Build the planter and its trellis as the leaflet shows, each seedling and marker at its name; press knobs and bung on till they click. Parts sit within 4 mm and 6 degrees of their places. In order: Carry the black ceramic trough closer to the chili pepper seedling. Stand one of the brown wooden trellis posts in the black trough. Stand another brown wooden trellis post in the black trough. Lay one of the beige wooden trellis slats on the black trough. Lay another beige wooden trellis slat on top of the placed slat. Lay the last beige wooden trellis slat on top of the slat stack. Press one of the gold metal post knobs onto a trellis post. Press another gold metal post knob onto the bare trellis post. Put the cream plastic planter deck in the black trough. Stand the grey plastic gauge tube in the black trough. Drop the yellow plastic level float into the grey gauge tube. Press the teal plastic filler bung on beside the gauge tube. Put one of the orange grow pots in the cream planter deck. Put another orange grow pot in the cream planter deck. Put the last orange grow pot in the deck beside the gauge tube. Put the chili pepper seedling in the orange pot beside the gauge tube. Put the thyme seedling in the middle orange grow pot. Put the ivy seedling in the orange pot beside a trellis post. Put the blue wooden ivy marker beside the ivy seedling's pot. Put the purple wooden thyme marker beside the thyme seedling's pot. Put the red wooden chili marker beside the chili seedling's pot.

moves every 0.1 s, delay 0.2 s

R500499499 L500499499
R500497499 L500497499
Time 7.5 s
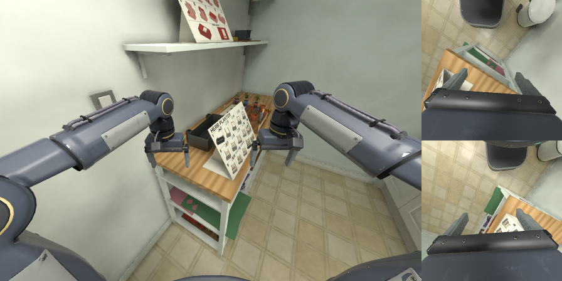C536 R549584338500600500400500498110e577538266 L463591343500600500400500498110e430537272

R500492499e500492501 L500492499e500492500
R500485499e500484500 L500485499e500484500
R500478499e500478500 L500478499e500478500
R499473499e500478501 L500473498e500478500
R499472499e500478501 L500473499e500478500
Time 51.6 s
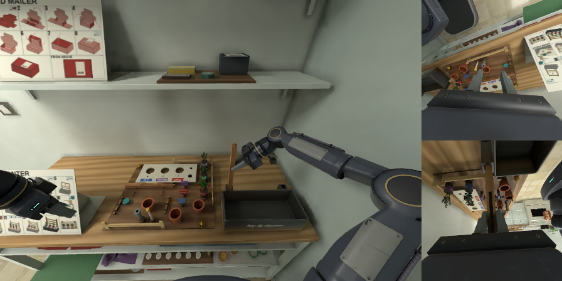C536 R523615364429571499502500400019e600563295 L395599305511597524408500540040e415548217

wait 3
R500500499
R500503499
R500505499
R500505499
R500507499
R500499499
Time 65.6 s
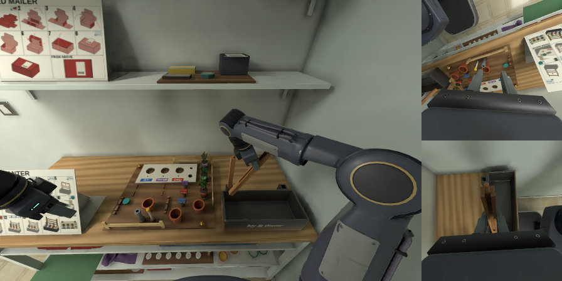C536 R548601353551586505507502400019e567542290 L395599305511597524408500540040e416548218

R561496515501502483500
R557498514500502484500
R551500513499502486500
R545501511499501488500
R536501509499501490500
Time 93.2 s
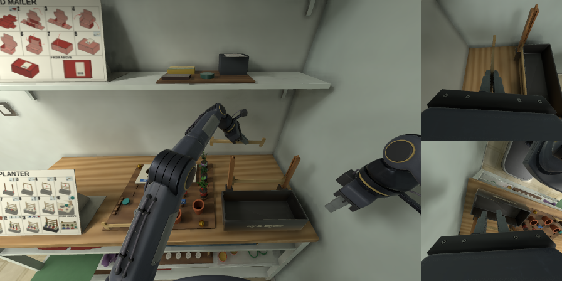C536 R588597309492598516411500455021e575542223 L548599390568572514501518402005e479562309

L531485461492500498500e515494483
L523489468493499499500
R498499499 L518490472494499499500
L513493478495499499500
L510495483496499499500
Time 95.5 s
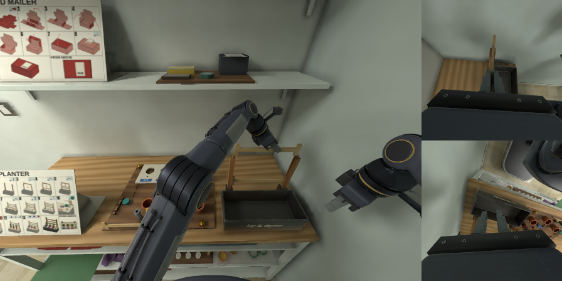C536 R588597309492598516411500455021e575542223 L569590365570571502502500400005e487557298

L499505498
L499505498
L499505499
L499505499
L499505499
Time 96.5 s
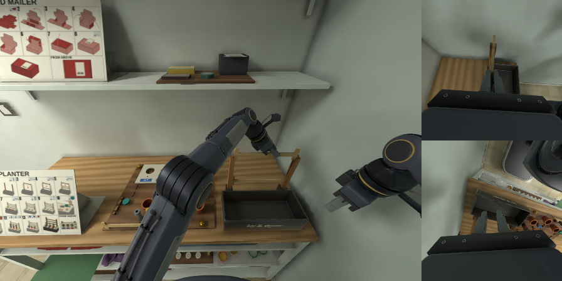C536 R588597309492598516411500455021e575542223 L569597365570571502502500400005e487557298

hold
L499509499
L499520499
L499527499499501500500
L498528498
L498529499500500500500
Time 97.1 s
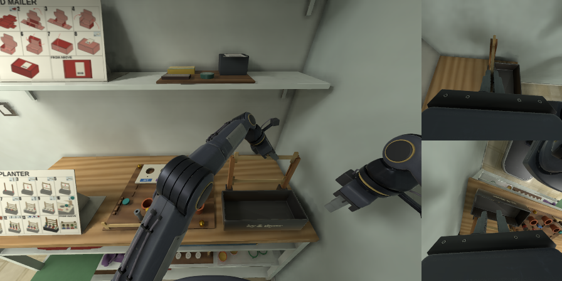C536 R588597309492598516411500455021e575542223 L570602366570571502502500400005e487557298

L498530498
L499529499
L499528499
L499523499e505505503
L499516498e504504501
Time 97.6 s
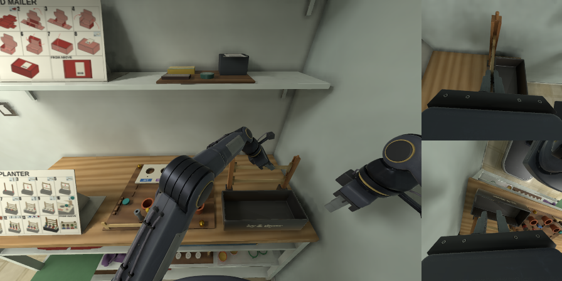C536 R588597309492598516411500455021e575542223 L569618366570571501502500400005e487559300

L499510498e503503501
L498507499
L499503499
hold
hold
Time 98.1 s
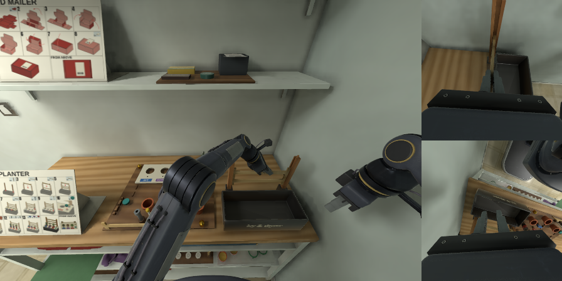C536 R588597309492598516411500455021e575542223 L569625366571571501502500400005e488560301

L499501499500500501515
hold
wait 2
L498497498
L491490498
L483482498
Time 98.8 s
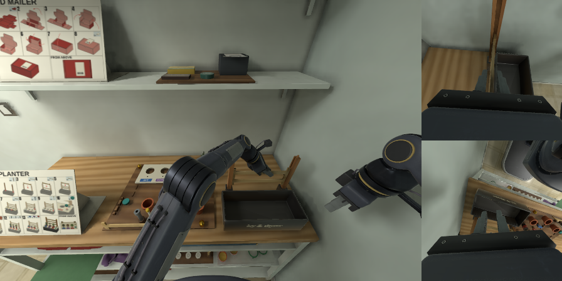C536 R588597309492598515411500455021e575542223 L569625366571571501502500400020e488561301

L476475495501501500500
L473474490501502502500
L471472484501503504500
L469473480501503505500
L463475479501503505500
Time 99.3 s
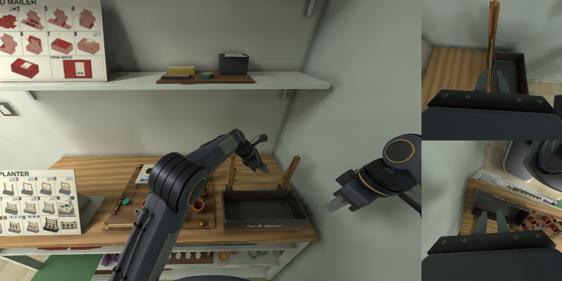C536 R588597309492598516411500455021e575542223 L561617364570571501501501400020e482554297

L457479480500504504500
L448485481499505503500
L441492482498505501500
L436500484497504499500e464487488
L435506487496504498497
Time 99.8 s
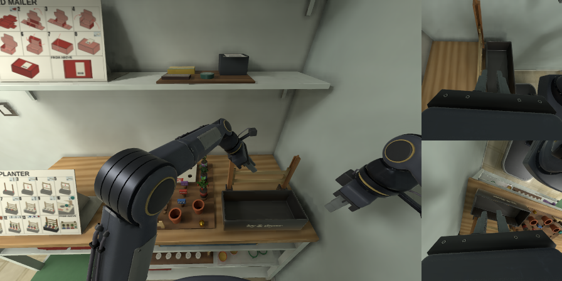C536 R588597309492598515411500455021e575542223 L541605354565576498494502400020e469543287

L437512489496504498500
L436515491496503497500
L436517491497502497500
L437518492497502497500
L436518491498501497500
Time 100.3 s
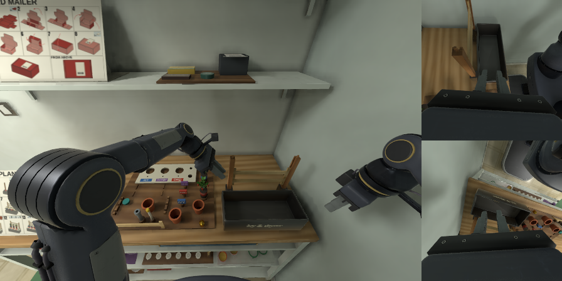C536 R588597309492598516411500455021e575542223 L509609347567573489488496401020e451538283

L437518491498500498500
L437517490499499498500e482502501
L439516490500499498500
L439516489500498498500
L437517489500498499500
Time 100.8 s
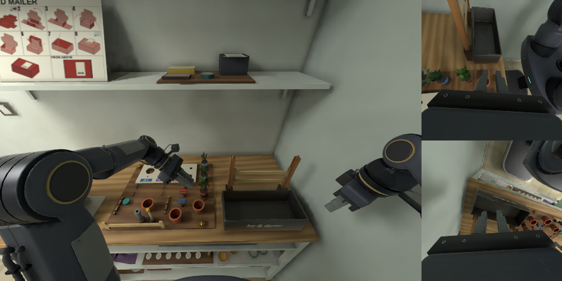C536 R588597309492598516411500455021e576542223 L477618343571569486487494401017e439539283

L439518488501497499500
L439519488501497499500
L440522487501497499500
L441525486501497499500
L444529485501496499500
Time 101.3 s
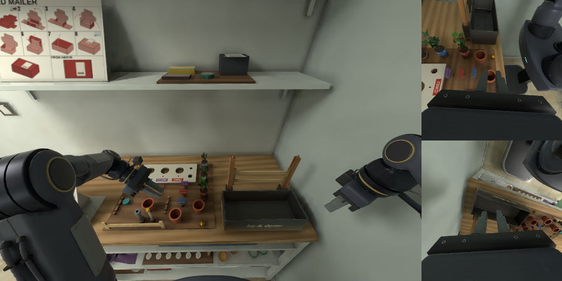C536 R588597309492598516411500455021e576542223 L445628337573567491492495400017e429542285

L446532485501496499500e480522524
L451534486502496500500
L457533486502497501500
L464531487502497501500
L471526489501497501500
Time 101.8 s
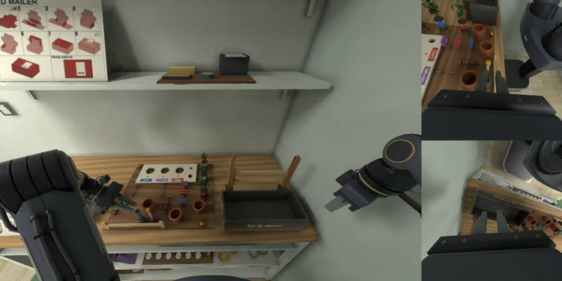C536 R588597309492598516411500455021e576542223 L417643330575566497498498400017e419552296

L479520492
L486513495501499501500
L494506497
hold
hold
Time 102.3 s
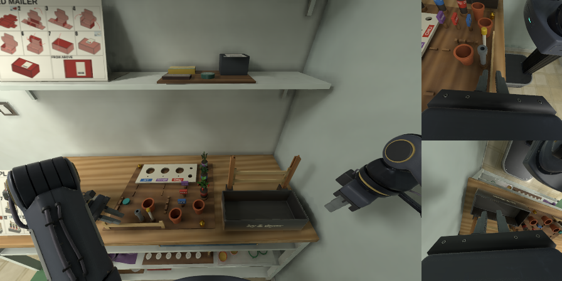C536 R588597309492598516411500455021e576542223 L403655325575567501502500400017e410561301

L500499499
hold
hold
L501499499
L502500499
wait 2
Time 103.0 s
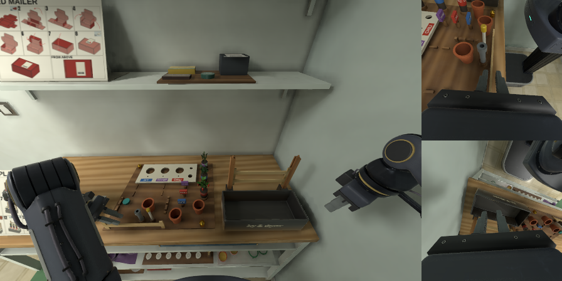C536 R588597309492598516411500455021e576542223 L402656324574567502502500400017e409561301

hold
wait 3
L509507499
L519515500500499500500
L525520500
L524520499
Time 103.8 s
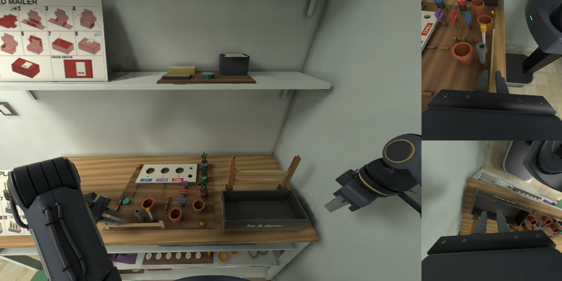C536 R588597309492598516411500455021e576542223 L405658325574567502502500400017e410561301

L519517499
L513511499500500500500
L507506499
hold
hold
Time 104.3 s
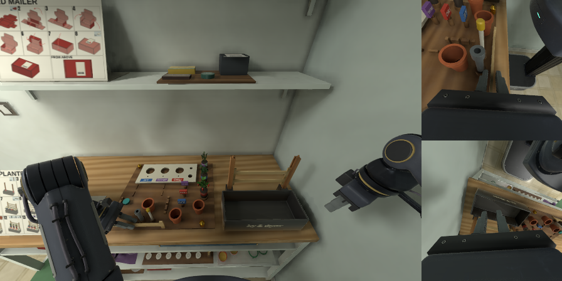C536 R588597309492598516411500455021e576542223 L415667325574567502503500400017e411563304

hold
L500499499500500500483
hold
hold
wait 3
L500493499
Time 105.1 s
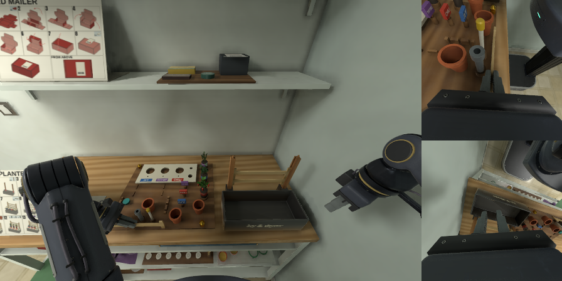C536 R588597309492598516411500455021e576542223 L415667325574567502503500400005e411563305

L500483499e507490494
L502475498
L505473496499501500500
L511472493497503500500
L518469490495505499500
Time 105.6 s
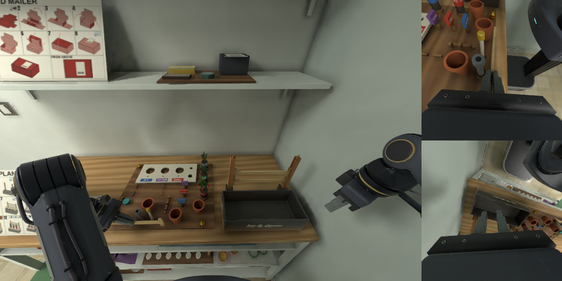C536 R588596309492598515411500455021e576542223 L415660324574567502503500400005e414559302

L528465490493505500500
L537461494493505500500
L544460501494505500500
L549461508496505500500
L551466513497504500500
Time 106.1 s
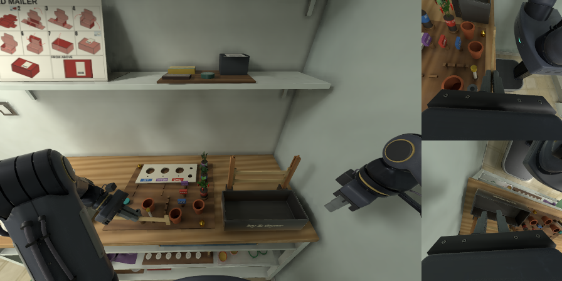C536 R588596309492598515411500455021e576542223 L431640322574567488495489401005e424545288

L552469517498503500500
L553470520499503500500e517491491
L553471521500502501500e518493495
L554473521
L555473520500501500500
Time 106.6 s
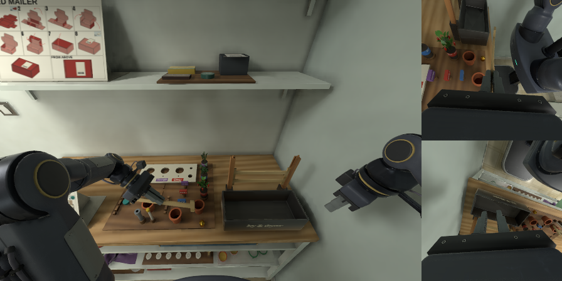C536 R588597309492598516411500455021e576542223 L455625330572567482489485402005e431540281

L555472519501501500500
L554472517501501501500
L554471515502500502500
L554470514502499502500
L555469513502498502500
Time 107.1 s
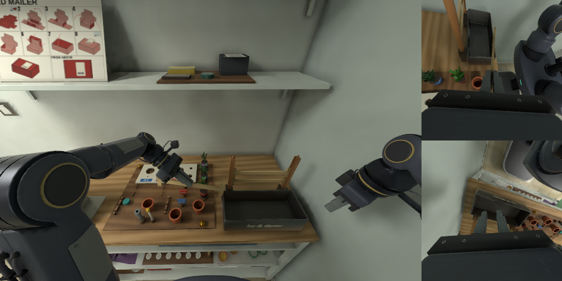C536 R588597309492598516411500455021e576542223 L483612341570568481487485402005e440538281

L555469512503498502500
L554471512503497502500
L555472513503497501500e529503504
L555474515504496501500e533505507
L558477516504496500500
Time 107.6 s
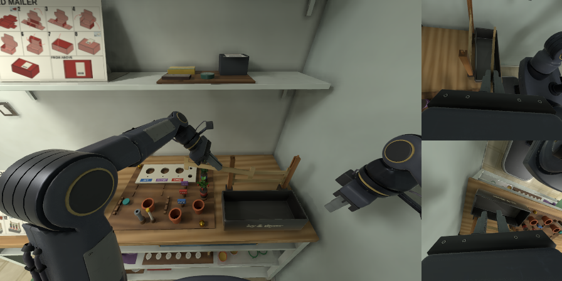C536 R588597309492598516411500455021e575542223 L511596348568572486491489401005e450538282

L557482517504496499500
L557487519504496498500
L551493518504496496500
L544498516503497495500
L535501514503497495500
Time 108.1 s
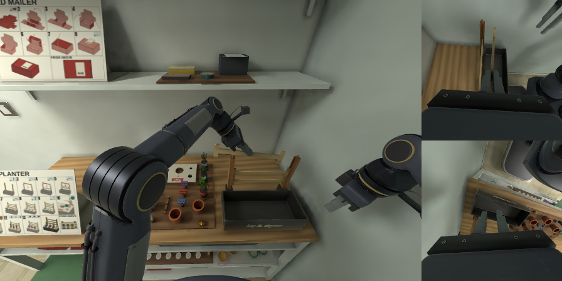C536 R588597309492598516411500455021e575542223 L541587358568573495498495400005e468543288

L530502513503498496500
L524503510502498496500
L518503508502498497500
L510501504501499498500
L504499501
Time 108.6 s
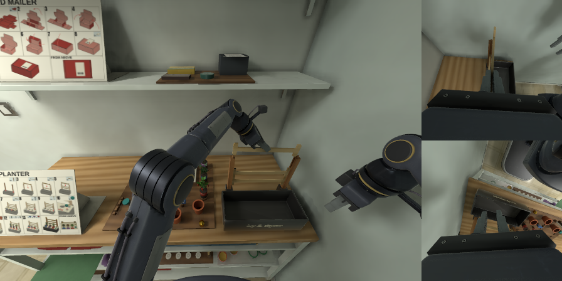C536 R588597309492598516411500455021e575542223 L558588365573568500501499400005e478550295

L499499499500500499500
hold
hold
hold
hold
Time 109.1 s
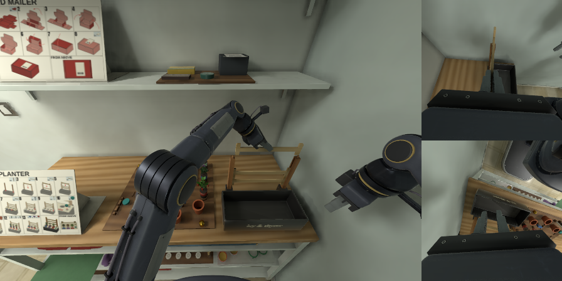C536 R588597309492598516411500455021e575542223 L560588366574567501502500400005e479551296

hold
L498499499
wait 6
L498501499
L498503499
L498504499
L498504498
L498505499
L498505499
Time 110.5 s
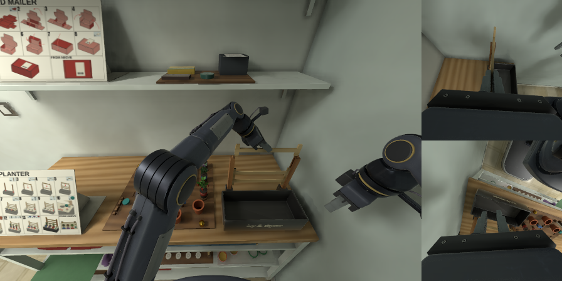C536 R588597309492598516411500455021e575542223 L560590366574567501502500400005e479551296

L498505499
L498505499
L498505499
L499505499
L499505499
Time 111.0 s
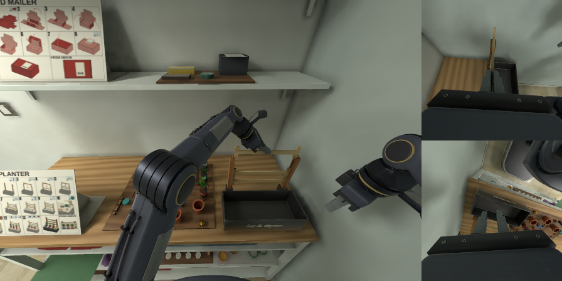C536 R588597309492598516411500455021e575542223 L559593366574567501502500400005e478551296

L499505499
hold
L499501498
hold
hold
